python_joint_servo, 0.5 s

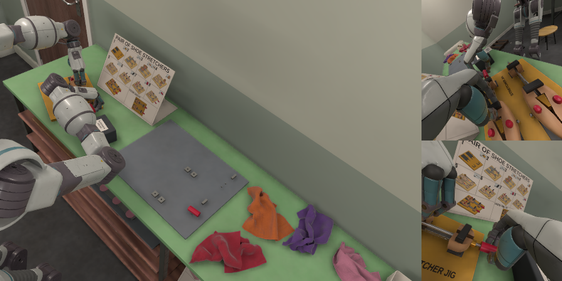R joints 71 3 -66 88 -1 -110 96, 737 132 49, 16 -3 -99, 77 -63 14, 16, tips 15 35 152, 34 70 153, 10 73 155. L joints 108 30 -108 42 -44 88 64, 835 295 76, 1 1 -100, 52 86 2, 11, tips 20 -41 153, 33 -72 154, 8 -73 153. Torso joints 482. Base. Camera -210 -835 1303, 64 22 -74, 45 -88 13
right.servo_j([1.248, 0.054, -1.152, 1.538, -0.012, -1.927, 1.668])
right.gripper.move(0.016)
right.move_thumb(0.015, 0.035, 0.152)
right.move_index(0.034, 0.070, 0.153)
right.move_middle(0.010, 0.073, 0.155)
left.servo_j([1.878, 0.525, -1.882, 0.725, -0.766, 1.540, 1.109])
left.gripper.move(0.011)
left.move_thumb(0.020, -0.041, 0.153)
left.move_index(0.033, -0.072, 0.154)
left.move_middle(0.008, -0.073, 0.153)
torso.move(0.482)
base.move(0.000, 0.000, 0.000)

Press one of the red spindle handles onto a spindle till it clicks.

right.servo_j([1.251, 0.047, -1.151, 1.524, -0.013, -1.921, 1.667])
right.gripper.move(0.001)
right.move_thumb(0.018, 0.064, 0.142)
right.move_index(0.031, 0.059, 0.149)
right.move_middle(0.008, 0.057, 0.147)
left.servo_j([1.866, 0.515, -1.881, 0.703, -0.762, 1.549, 1.098])
left.gripper.move(0.000)
left.move_thumb(0.025, -0.073, 0.141)
left.move_index(0.031, -0.060, 0.150)
left.move_middle(0.008, -0.061, 0.148)
